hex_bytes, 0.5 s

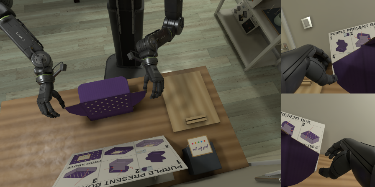R -303 663 225, 41 77 -49, -20 -45 -87, 34, tips 13 16 104, 17 63 106, 3 63 105, -11 63 102, -23 65 92. L 49 662 300, -20 74 -65, -56 46 69, 34, tips 12 -16 104, 18 -63 105, 3 -63 105, -11 -63 102, -24 -64 92. Base. Camera 1636, 2 91 41, 100 -2 0

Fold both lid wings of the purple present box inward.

85D8A994955471462A90980080080080080080080080080080080080080080080085475F94AA786A3A32912800800800800800800800800800800800800800800800800800800
